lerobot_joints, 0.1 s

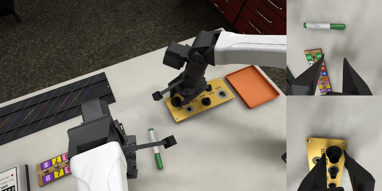R joints 32 40 70 70 90 114, 429 -24 34, 0 0 -100, 99 13 0, 47. L joints 10 3 106 70 90 72, 321 210 100, 1 -1 -100, -88 47 -1, 51. Camera 241 217 612, 42 -23 -88, -52 -85 -3
{"right_j1.pos": 31.9, "right_j2.pos": 40.1, "right_j3.pos": 70.1, "right_j4.pos": 69.6, "right_j5.pos": 90.2, "right_j6.pos": 114.4, "right_grip.pos": 63, "left_j1.pos": 10.1, "left_j2.pos": 3.0, "left_j3.pos": 106.2, "left_j4.pos": 70.3, "left_j5.pos": 89.6, "left_j6.pos": 71.8, "left_grip.pos": 68}

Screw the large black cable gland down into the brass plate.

{"right_j1.pos": 31.9, "right_j2.pos": 40.1, "right_j3.pos": 70.1, "right_j4.pos": 69.8, "right_j5.pos": 90.2, "right_j6.pos": 113.7, "right_grip.pos": 63, "left_j1.pos": 10.1, "left_j2.pos": 3.0, "left_j3.pos": 106.2, "left_j4.pos": 70.3, "left_j5.pos": 89.6, "left_j6.pos": 71.8, "left_grip.pos": 68}
